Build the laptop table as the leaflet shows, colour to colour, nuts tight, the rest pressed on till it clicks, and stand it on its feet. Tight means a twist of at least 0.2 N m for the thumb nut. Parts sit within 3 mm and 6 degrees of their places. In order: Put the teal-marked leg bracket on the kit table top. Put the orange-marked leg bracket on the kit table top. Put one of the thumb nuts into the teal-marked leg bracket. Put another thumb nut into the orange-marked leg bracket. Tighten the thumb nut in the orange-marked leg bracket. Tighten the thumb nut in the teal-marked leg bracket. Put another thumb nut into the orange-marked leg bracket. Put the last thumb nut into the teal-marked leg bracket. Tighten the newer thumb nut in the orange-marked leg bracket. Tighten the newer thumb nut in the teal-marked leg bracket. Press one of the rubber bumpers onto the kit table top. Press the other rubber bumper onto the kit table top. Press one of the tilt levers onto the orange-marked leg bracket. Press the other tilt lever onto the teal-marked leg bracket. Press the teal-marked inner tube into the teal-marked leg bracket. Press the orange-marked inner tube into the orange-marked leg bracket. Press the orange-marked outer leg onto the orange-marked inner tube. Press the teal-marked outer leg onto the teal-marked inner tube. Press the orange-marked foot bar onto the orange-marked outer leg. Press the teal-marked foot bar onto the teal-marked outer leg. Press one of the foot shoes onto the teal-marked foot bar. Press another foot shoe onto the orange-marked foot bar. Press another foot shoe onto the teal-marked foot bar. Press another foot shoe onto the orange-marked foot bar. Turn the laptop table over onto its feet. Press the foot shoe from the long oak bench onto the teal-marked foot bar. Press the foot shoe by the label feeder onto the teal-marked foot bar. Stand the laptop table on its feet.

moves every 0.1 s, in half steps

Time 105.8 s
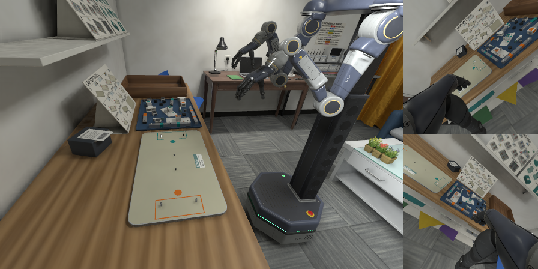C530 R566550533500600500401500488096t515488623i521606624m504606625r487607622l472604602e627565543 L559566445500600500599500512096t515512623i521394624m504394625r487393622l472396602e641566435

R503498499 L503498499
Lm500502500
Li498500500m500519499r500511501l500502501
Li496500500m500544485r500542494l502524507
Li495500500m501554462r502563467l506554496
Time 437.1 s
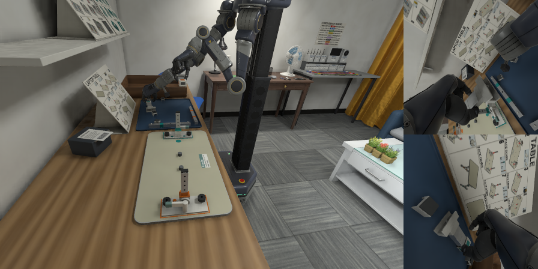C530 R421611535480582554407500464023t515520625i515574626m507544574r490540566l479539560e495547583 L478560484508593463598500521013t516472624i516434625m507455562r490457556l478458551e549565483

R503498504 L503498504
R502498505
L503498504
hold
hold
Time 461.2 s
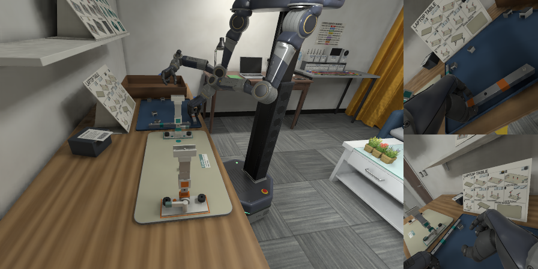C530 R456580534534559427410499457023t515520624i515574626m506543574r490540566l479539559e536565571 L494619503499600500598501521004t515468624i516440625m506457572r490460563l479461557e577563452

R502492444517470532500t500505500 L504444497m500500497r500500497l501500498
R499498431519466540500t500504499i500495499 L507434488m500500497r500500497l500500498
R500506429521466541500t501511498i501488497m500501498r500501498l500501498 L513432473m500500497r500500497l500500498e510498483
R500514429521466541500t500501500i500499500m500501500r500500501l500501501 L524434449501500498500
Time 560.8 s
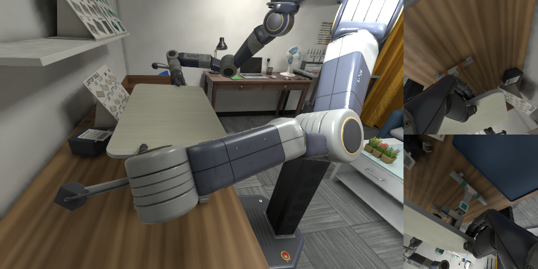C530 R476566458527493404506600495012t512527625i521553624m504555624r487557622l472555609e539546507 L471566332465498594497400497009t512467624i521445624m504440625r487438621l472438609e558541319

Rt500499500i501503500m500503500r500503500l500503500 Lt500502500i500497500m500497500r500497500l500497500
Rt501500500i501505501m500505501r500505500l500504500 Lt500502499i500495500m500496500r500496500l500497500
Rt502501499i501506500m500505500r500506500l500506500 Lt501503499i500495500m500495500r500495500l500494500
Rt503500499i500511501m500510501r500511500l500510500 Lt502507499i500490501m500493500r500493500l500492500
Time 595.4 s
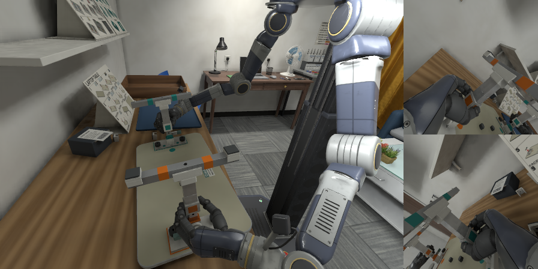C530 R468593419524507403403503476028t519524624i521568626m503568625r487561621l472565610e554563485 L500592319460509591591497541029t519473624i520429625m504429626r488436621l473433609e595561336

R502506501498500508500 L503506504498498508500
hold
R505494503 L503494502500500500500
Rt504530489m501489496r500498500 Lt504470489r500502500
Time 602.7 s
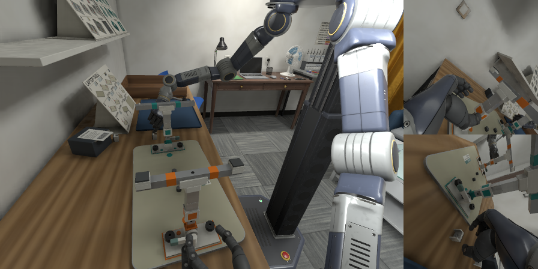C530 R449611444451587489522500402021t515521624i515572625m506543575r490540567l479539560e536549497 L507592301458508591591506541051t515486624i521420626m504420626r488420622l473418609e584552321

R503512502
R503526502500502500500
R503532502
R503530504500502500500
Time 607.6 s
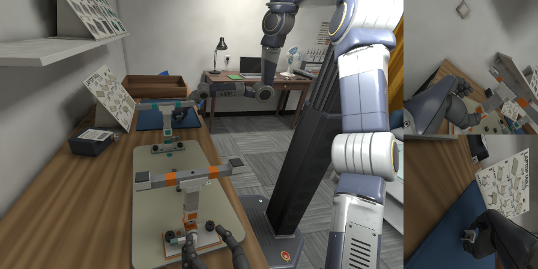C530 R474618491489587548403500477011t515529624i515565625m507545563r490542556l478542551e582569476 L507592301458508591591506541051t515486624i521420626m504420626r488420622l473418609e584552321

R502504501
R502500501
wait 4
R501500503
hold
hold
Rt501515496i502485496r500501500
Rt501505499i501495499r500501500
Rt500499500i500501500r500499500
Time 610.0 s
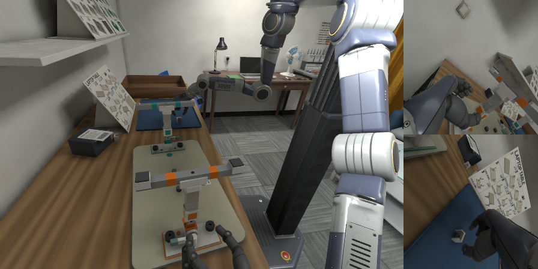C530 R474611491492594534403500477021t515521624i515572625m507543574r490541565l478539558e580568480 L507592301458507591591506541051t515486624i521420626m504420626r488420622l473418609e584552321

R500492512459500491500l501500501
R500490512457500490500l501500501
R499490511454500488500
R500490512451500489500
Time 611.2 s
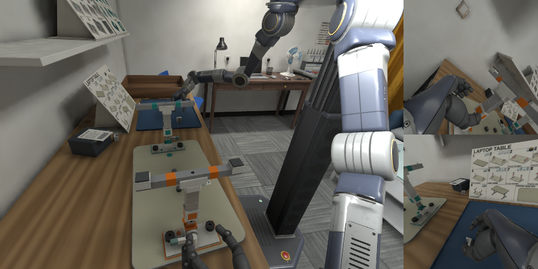C530 R473607494516573434403500476021t515521624i515572625m507543574r490541566l479539559e559558505 L507592301458508591591506541051t515486624i521420626m504420626r488420622l473418609e584552321

R503526499
hold
hold
hold
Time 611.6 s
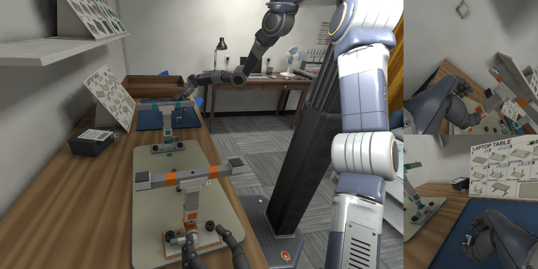C530 R474610494517572433403500476021t515521624i515572625m507543574r490541566l479539559e557557505 L507592301458508591591506541051t515486624i521420626m504420626r488420622l473418609e584552321

R503514499500502500500
R505528496500504500500
R505532496
R503530499
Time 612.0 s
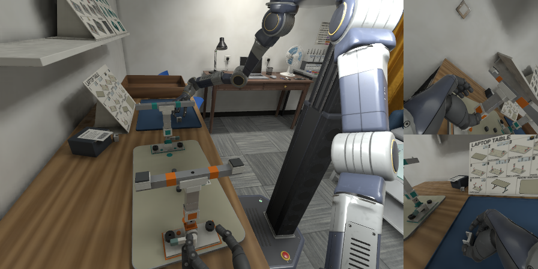C530 R474616493516572432403500478021t515521624i515572625m507543574r490541566l479539559e557557504 L507592301458508591591506541051t515486624i521420626m504420626r488420622l473418609e584552321

R502524501
R502520501t500503500i500496500
R503512499t500504500
R503502499t500504500i500495500
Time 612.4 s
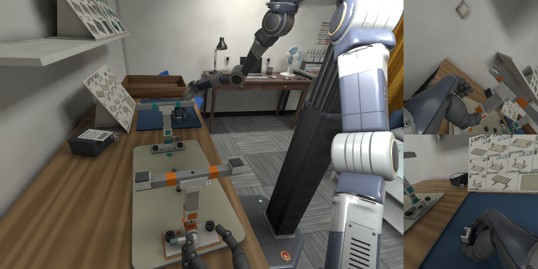C530 R474620493515572432403500478017t515524624i515569625m507543574r490541566l479539559e554556504 L507592301458508591591506541051t515486624i521420626m504420626r488420622l473418609e584552321

Rt500503500i500495500
Rt500503500i500495500
Rt500503500i500495500
Ri500496499
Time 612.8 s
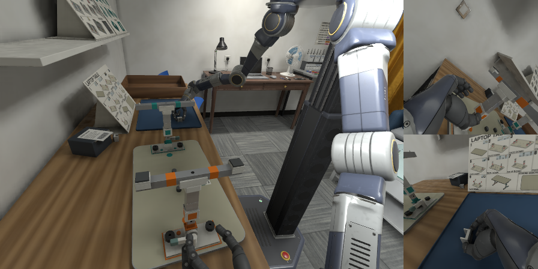C530 R474620493515572432403500478013t515526624i515566626m507543574r490541566l479539559e555557504 L507592301458508591591506541051t515486624i521420626m504420626r488420622l473418609e584552321

Rt501511497i502489496m500500498r500500498l500500498
Rt502519494i503482493m500500497r500500497
Rt502521493i503481493m500500497l501500497
R502494501m500500497r500500497
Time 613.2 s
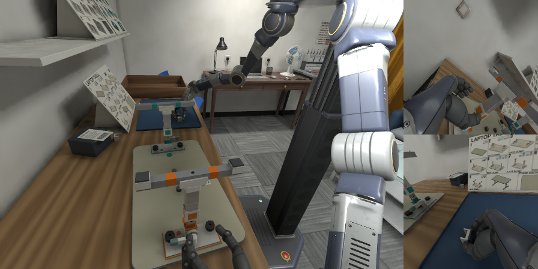C530 R474620493515572432403500478011t515527624i516564625m507543571r490541563l479539557e555557504 L507592301458508591591506541051t515486624i521420626m504420626r488420622l473418609e584552321

R502466501i503481493m500500497r500500497l501501498e517504507
R503440499m500500497l500500498
R507436488504494509500m500500497r500500497l500500498
R511444472509484521500
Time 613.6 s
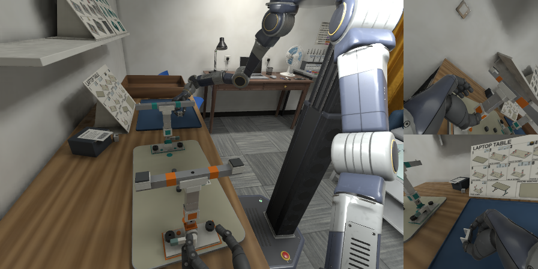C530 R474610492515574434403497476011t515528624i516564625m507543568r490540560l479540554e560559504 L507592301458508591591506541051t515486624i521420626m504420626r488420622l473418609e584552321

R515452451512476532500t502520494m500500497r500501497l500501498
R521452438516470541500
R523444433519466545500
R524434431519466545500m500501498r500501498l500501499
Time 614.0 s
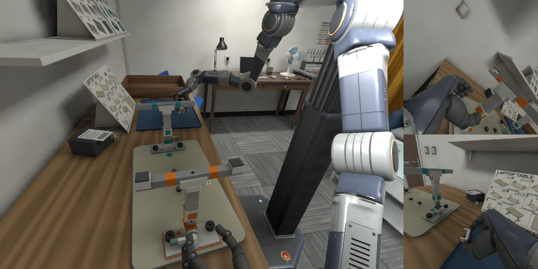C530 R478599480504584446415475454011t515528624i516564625m507543565r490541558l479540552e569564496 L507592301458508591591506541051t515486624i521420626m504420626r488420622l473418609e584552321

R525426429518466546500
R526420428518466546500
R525418429519466545500
R525418429519466545500
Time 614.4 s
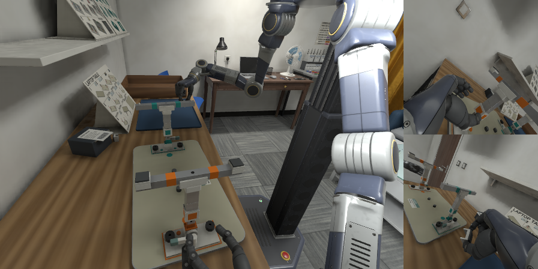C530 R483582464485590459443458429011t515528624i516564625m507544563r490542556l478541551e574567488 L507592301458507591591506541051t515486624i521420626m504420626r488420622l473418609e584552321

R525420429519466545500
R525424429519466545500e504500497
R527430430518468546500e501498503
R525438434518468546500e496500503
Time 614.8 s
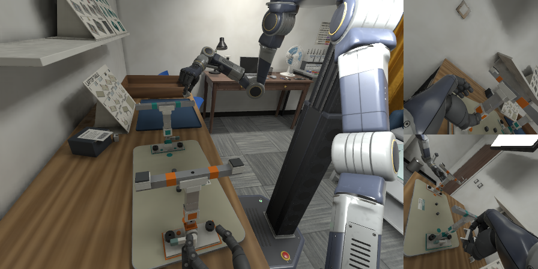C530 R487565448463587466479457412011t515528624i516564625m507544563r490542556l478541551e575567487 L507592301458507591591506541051t515486624i521420626m504420626r488420622l473418609e584552321

R525450434519466545500
R524462436519466545500
R525478438519466545500
R523494442516468541500
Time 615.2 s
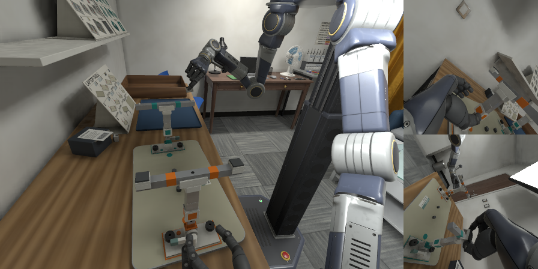C530 R492556433443575466516470406011t515528624i516564625m507544563r490542556l478541551e574567486 L507592301458508591591506541051t515486624i521420626m504420626r488420622l473418609e584552321

R517520461511478529500
R510538483505490516500
R505528496502496505500
hold
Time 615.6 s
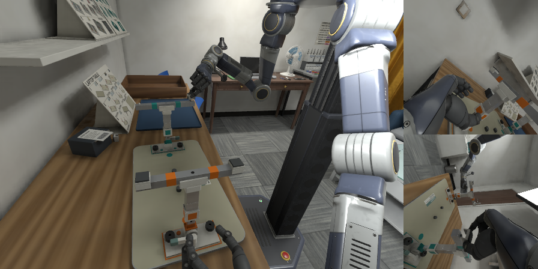C530 R494561427436568464530479407011t515528624i516564625m507544563r490542556l478541551e579568480 L507592301458507591591506541051t515486624i521420626m504420626r488420622l473418609e584552321

hold
hold
hold
R503506504495504502500
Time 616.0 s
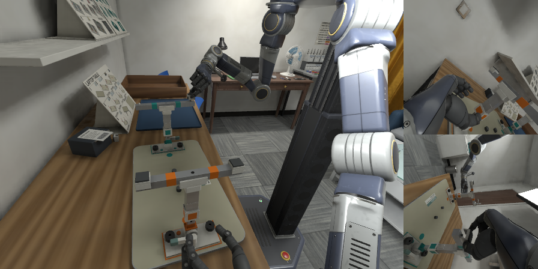C530 R494561427437568464530479407011t515528624i516564625m507544563r490542556l478541551e579568481 L507592301458508591591506541051t515486624i521420626m504420626r488420622l473418609e584552321

R503512504492506502500t503520494i502481494m500501499r500501499l500501499
R503508499495504502500
R503502499
R503502499508500502500
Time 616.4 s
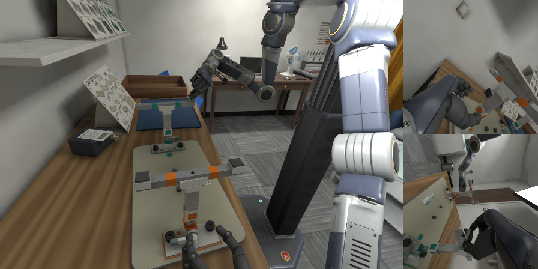C530 R494563427435566463528476407012t516528624i516564625m507545562r490543555l478542551e583569476 L507592301458507591591506541051t515486624i521420626m504420626r488420622l473418609e584552321

R504502497516500504500
R504502497519500506500
R505502496519500506500
R504504497515500506500
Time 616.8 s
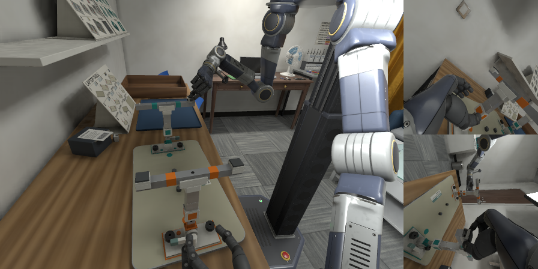C530 R494563426432568471529488405012t516528624i516564625m507545562r490543555l478542550e582569478 L507592301458508591591506541051t515486624i521420626m504420626r488420622l473418609e584552321

R502504501511500504500
R503506502508500502500
R503506504
R501504503
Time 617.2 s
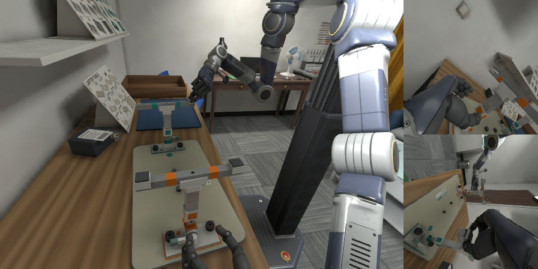C530 R494565426430568477529497404012t516528624i515564625m507545562r490543555l478542550e582569478 L507592301458507591591506541051t515486624i521420626m504420626r488420622l473418609e584552321

R501502503
hold
hold
R503502504
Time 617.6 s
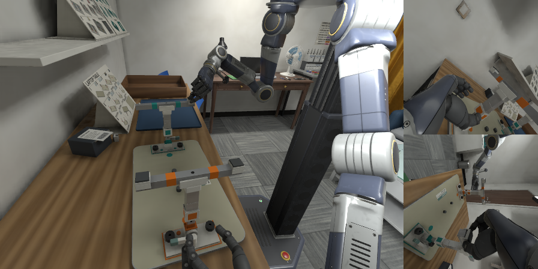C530 R494565426431568477529497404012t516528624i515564625m507545562r490543555l478542550e582569478 L507592301458508591591506541051t515486624i521420626m504420626r488420622l473418609e584552321

Rt501515496i502485495
Rt501505499i501495499
Rt500499500i500501500
Rt500498500i500502500
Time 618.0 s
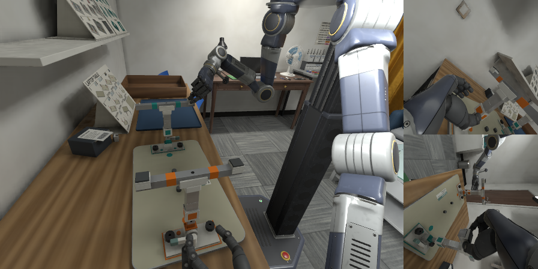C530 R494565426431568477529497404013t516527624i515565626m507545562r490543555l478542550e582569477 L507592301458507591591506541051t515486624i521420626m504420626r488420622l473418609e584552321

Rt500497500i500503500
R502500501t500496500i500503500
Ri500505500m500499505r500498504l501498503
Rm500499506r500499504l501497505
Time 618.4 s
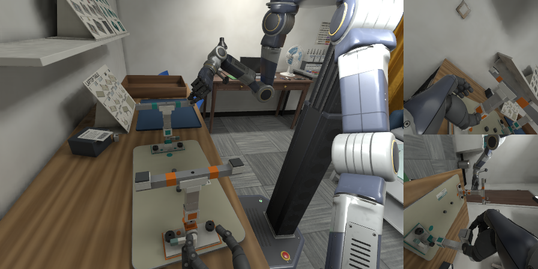C530 R494566426431568477529497404020t515523624i515571626m507545565r490541558l478541552e582569477 L507592301458507591591506541051t515486624i521420626m504420626r488420622l473418609e584552321

Rm500500506r500498507l501498506
Rm499500506r500499504
R503498504m499499505l500500504
R503492504m500499504r500500502l500500502
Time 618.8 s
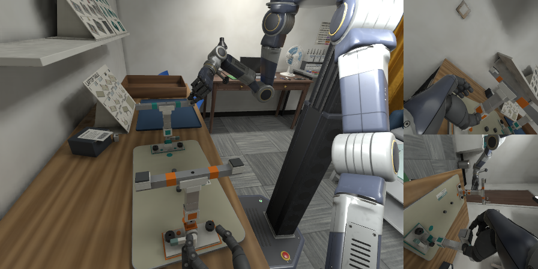C530 R494565426431568477529497404020t515522624i515572626m506544572r490540563l479539558e582569477 L507592301458507591591506541051t515486624i521420626m504420626r488420622l473418609e584552321

R503486502m500500502l500500502
R502482501r500500502
R502480501m500500501r500500502
R501482503
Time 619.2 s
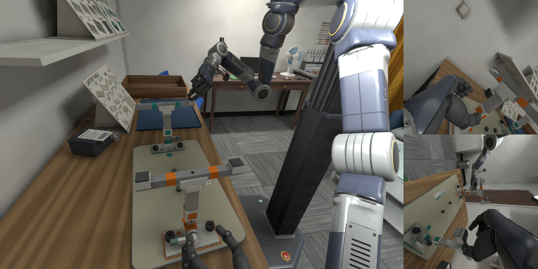C530 R494562426431568477529497404021t515522624i515572626m506544574r490540565l479540559e579568480 L507592301458507591591506541051t515486624i521420626m504420626r488420622l473418609e584552321

R503488504499500497500t500503501i500495500
R501492503503500486500t500504501i500494500
R499494502507500474500i500494500e425478566
R497494501509500471500t500505500i500494500
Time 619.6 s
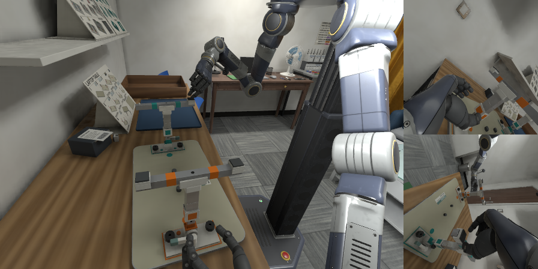C530 R494560426440578480528497404014t516526625i515566626m506543574r490540566l479540559e569566489 L507592301458507591591506541051t515486624i521420626m504420626r488420622l473418609e584552321

R497496501510500469500t499506500i500494500
R497494501510500469500t499506500i500494500
R497494501509500471500t500505500i501494500
R498494499509500471500t500506500i501494500
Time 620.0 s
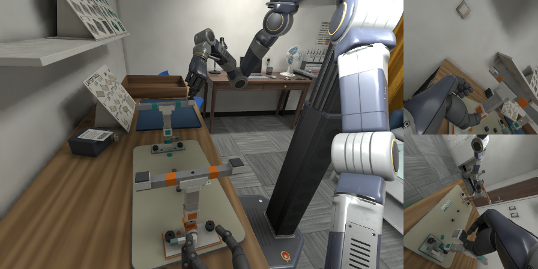C530 R494560426458590486528498404004t515532625i516560626m506543574r490540566l479540559e552559496 L507592301458508591591506541051t515486624i521420626m504420626r488420622l473418609e584552321

R498494499509500471500t500506500i501494500
R499496502505500482500t500506500i500494500
Rt500506499i500494499
Rt500503499i500497499
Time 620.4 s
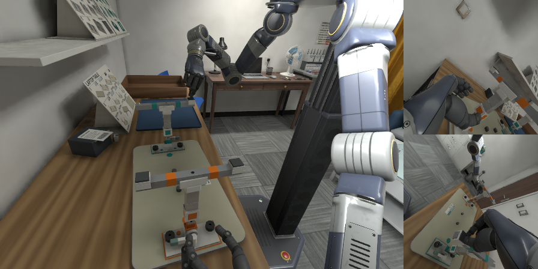C530 R494559426471595490527498404000t515539625i516552626m506543574r490540566l479540559e544554497 L507592301458508591591506541051t515486624i521420626m504420626r488420622l473418609e584552321

Rt500508497i501492497m500500499r500500499l500500499
Rt501515495i502485495m500500497r500500497l500500498
Rt502521491i504479490l501500497
Rt503521491i504479490m500500497r500500497
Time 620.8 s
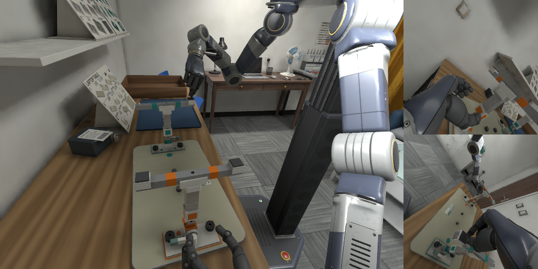C530 R494559426471595490527498404000t514542624i517550625m506543571r491540563l479540557e544554497 L507592301458507591591506541051t515486624i521420626m504420626r488420622l473418609e584552321

Ri504479490m500500497r500500497l501501498
Rm500500497l500500498
R502504501m500500497r499500497l500500498
R502510501m500500497l500500498
R501512503m500500497r500501497l500501498
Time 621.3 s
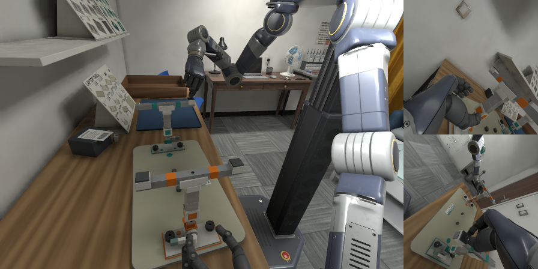C530 R493560426471595490527498404000t514542624i517551625m506544567r490540559l479540554e545555497 L507592301458507591591506541051t515486624i521420626m504420626r488420622l473418609e584552321

R501512503m500500497l500501498
R501514503m500500497r500501498l500501498
R498514503m500501498r499501499l500501498
R498514503r499501499
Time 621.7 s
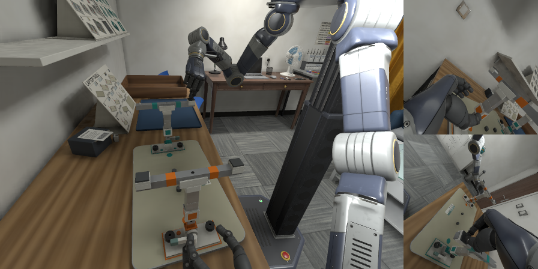C530 R494561426470595489527498404000t514542624i517550625m506544564r490541557l478541552e546555497 L508592301458507591591506541051t515486624i521420626m504420626r488420622l473418609e584552321

Rm500501499r500501499
R498506503r500502499
R500500504r500501500
R501492503t503514495i503486494m500500503r500500502l500499501
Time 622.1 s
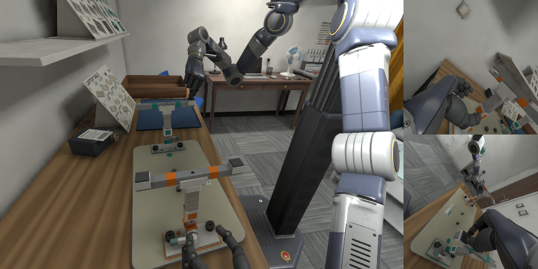C530 R494561426471595490527498404000t514542624i517550625m506545563r490543556l478542551e545555497 L507592301458507591591506541051t515486624i521420626m504420626r488420622l473418609e584552321

R503486504t501504498i500497498m500499506r500498506l501499503
Rt500496500i496505500m500499510r500499506l501498507
R503494502t501493501i493508501m500499508r500499504l500499504
Rt502495501m500500505r500500502
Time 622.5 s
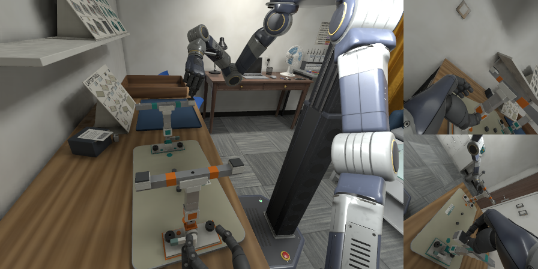C530 R494559426471595490527498404000t513540623i518553625m506544571r490541562l479540556e544554497 L507592301458508591591506541051t515486624i521420626m504420626r488420622l473418609e584552321

Ri499503500r500500502l500500502
Rr500500502
Rr500500502
R500496504t500495500i499505500l501500501
